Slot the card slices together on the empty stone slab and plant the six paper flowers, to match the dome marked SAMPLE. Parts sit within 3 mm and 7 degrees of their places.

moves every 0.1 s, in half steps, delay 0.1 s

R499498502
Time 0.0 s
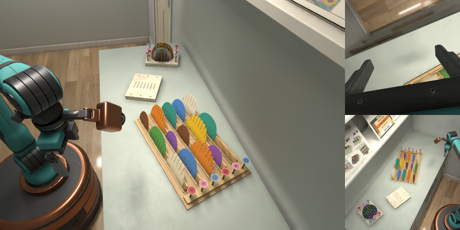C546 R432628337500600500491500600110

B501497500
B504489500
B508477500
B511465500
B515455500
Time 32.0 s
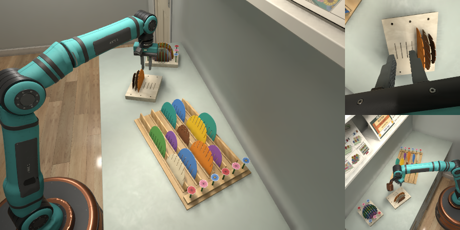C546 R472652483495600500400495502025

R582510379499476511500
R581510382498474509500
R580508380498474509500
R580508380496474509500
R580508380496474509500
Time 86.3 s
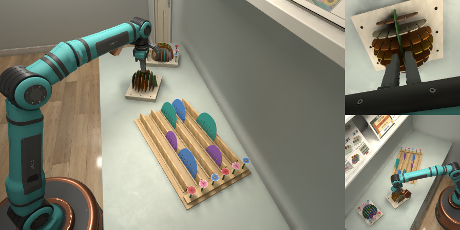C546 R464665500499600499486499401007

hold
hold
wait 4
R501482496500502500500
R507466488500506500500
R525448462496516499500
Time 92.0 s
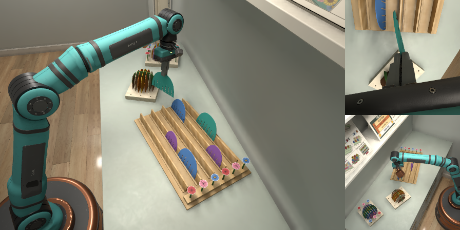C546 R492641460490599488436485425002

R415472601513450493500
R412472599513450495500
R409478604513450495500
R408486605514450496500
R414506599514456496500
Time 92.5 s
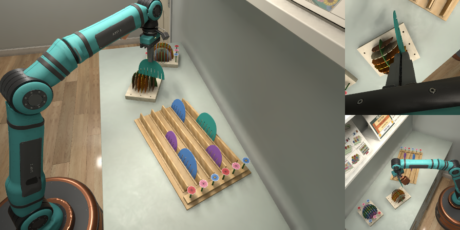C546 R475637480498600494465494406002

R425524586512462499500
R449536557
R469536531504488501500
R486524510
R494510502502498499500
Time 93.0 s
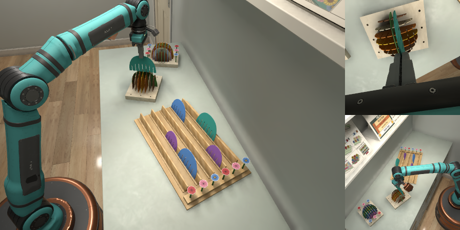C546 R464642495500600500485500401002

hold
hold
hold
R498506499
R498516499498500501500
R498532499
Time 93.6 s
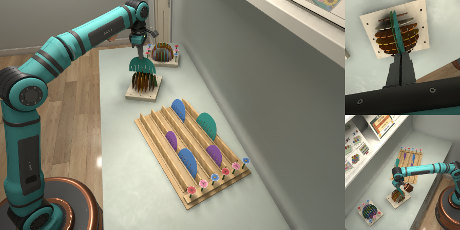C546 R463644495500600500486500401002

R498544501
R499552498
R499554498
R499556496
R498556499
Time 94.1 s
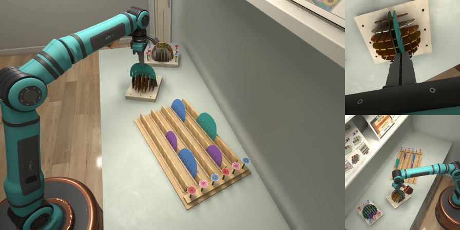C546 R463653495500600499486499401002

R498556499
R497552497
R498540499
R497526497
hold
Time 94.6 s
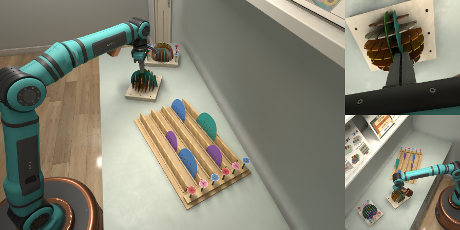C546 R463664495500600499486499401002

hold
hold
hold
R499498498500500500510
R499498498500500500507
hold
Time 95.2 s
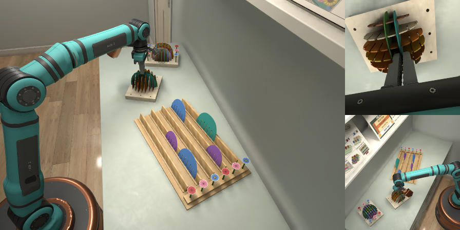C546 R463665495500600499486499401010

hold
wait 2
R501482496500502500500
R508466490500504500500
R529448470500510500500
R555442448498518501528
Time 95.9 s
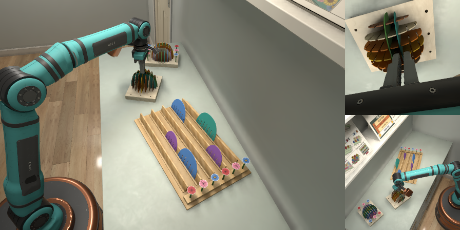C546 R464663494499600499485499401007

R580450425498526501500
R597464411496530501500
R603480403496532499500
R606490400496534499500
R608494399496534499500
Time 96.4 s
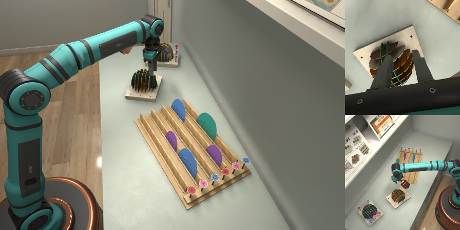C546 R481655479498600497467497406035

R608496399496536501500
R608496399494536502500
R608496399494536502500
R608494399494536502500
R608496399496536501500
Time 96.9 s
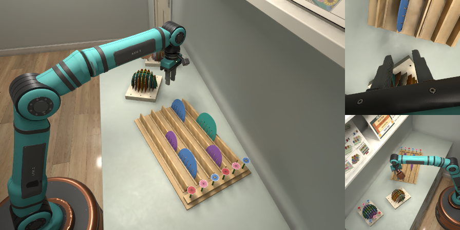C546 R503655460496600495445494417035

R608496399496536501500
R606496400497536503500
R609498401497536503500
R609498401497534503500
R606504400496534501500
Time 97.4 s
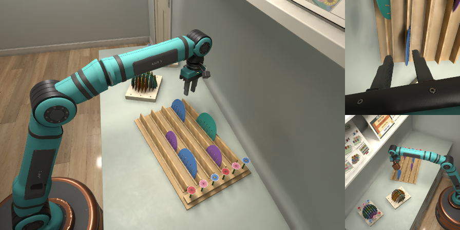C546 R525655440492600494426490434035

R602512401496532501500
R588530411496528501500
R571544425499522502500
R543548450
R521540470
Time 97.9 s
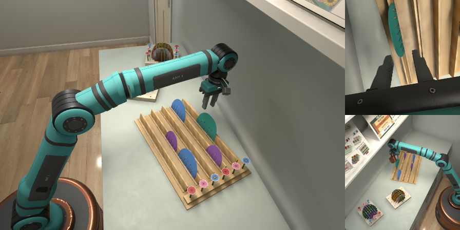C546 R544660422489599494414488450035

R505524486
hold
hold
hold
hold
R498512499
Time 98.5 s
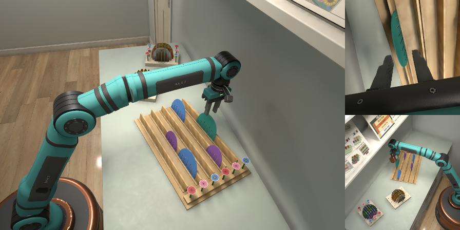C546 R546665420489599494414488451035

R495526497500502500500
R495536497
R495536497
R495528497
R495520497
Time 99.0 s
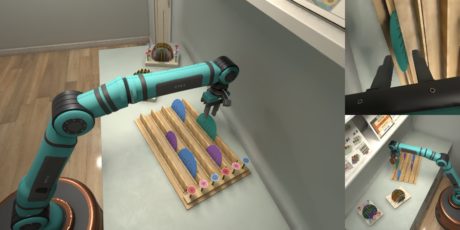C546 R545670420489599494413488452035

R495510497
R497504497
hold
hold
R498498499500500500465
hold
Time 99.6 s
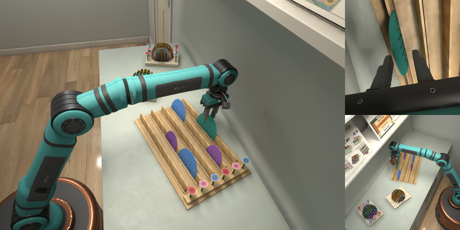C546 R545673420489599494413488452035

hold
hold
hold
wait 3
R499482498
R502464499
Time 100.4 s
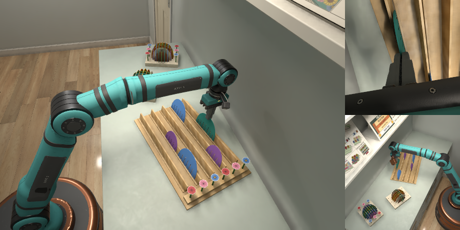C546 R545673420489599494413488452002

R505430503
R503404510499498498500
R487388528499492498500
R465388548501484498500
R440402570501476498500
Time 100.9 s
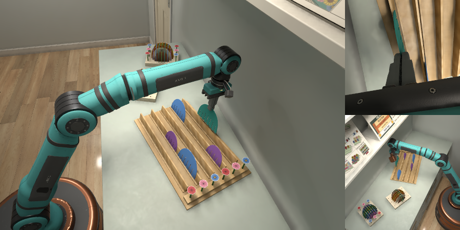C546 R545658422490599494414488450002

R420420583501472498500
R410442590503470497500
R403456596503470497500
R402468598503470497500
R400474599503468497500
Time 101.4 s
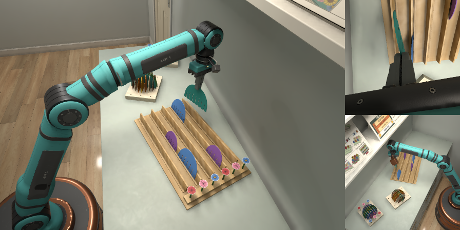C546 R529644440493600494425491434002

R400478599503468497500
R397478597506466498500
R397480597506466498500
R397480597506466498500
R397480597504466499500
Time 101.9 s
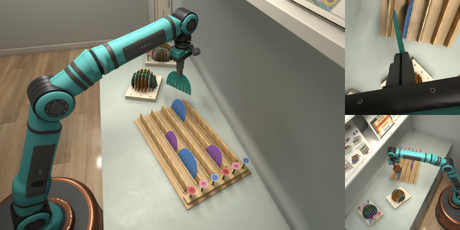C546 R509640460496600495442494418002

R398480599504468499500
R396480600506468498500
R396480600506468498500
R395480598506468498500
R397482597504468499500
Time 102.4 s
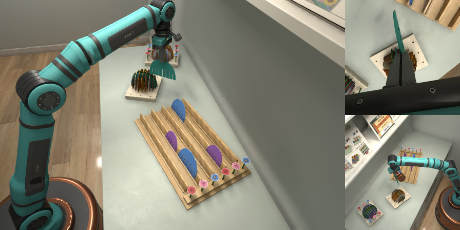C546 R489637480499600497462497407002

R398488599504470499500
R399498597504472501500
R409516586504476501500
R425534569504480501500
R450540544
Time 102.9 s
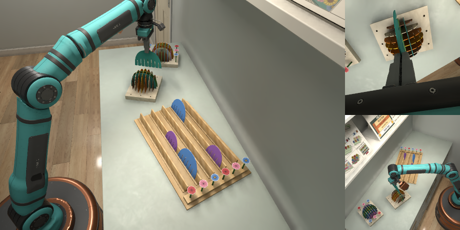C546 R469637500500600499481499402002

R471536524
R487522507
hold
hold
hold
